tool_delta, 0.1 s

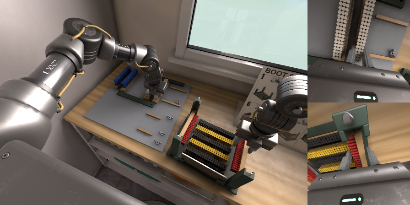R 348 544 244, 0 100 0, 85 0 -52, 45. L 23 587 575, 15 94 31, 90 0 -43, 20. Base. Camera 630, 0 76 66, 100 0 0

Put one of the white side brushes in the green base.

R500500501500500500503 L500500500500500500480 B500500500
